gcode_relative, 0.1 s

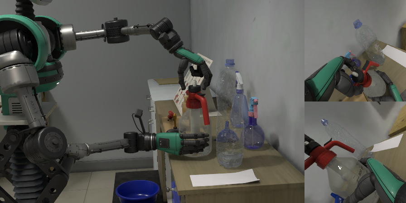R 567 -76 932, 87 49 0, 49 -87 2, 96, tips 16 -15 121, 21 108 122, 4 107 123, -13 106 122, -28 104 103. L 569 -72 1099, 0 -1 -100, -98 21 0, 54, tips 15 -12 125, 23 -81 126, 6 -82 125, -10 -40 66, -21 -39 60. Base. Camera 363 -1371 1331, 5 98 -21, 100 -6 -5

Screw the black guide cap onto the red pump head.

T1 G91 G1 X0.0 Y0.0 Z0.0 A0.0 B0.0 C0.0 S93.3
T2 G91 G1 X0.5 Y-0.2 Z-0.9 A-0.1 B-0.3 C10.5 S54.3
